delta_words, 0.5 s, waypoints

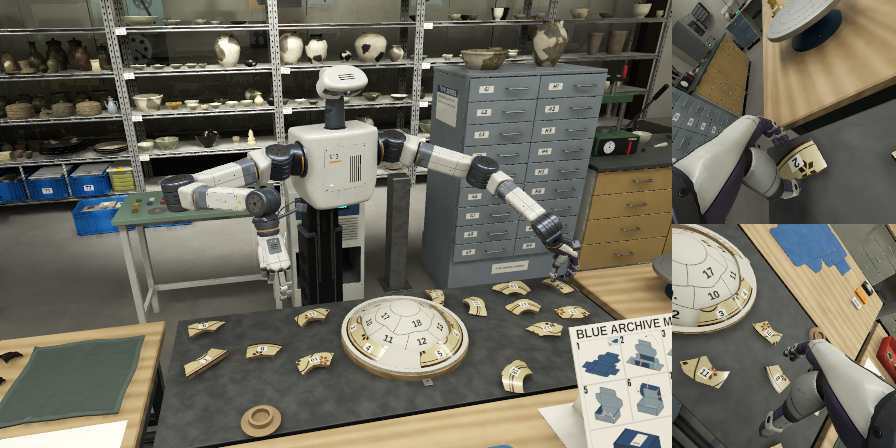R -168 643 1101, -15 94 31, 40 34 -85, 96, tips 15 -12 123, 23 106 124, 6 106 125, -10 40 66, -21 39 60. L 755 805 1375, -3 100 -1, -91 -3 -42, 58, tips 15 -10 125, 24 -83 125, 7 -84 125, -10 -40 66, -21 -39 60. Base. Camera 849, -1 40 92, 100 2 0

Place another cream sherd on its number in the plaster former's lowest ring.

R away 1 tipaway 0t500500500i500500500r499500500l500500500 L down 27 near 1 tipaway 0 open 1t500500500i500501500m500500500r500500500l500500500 B500500500
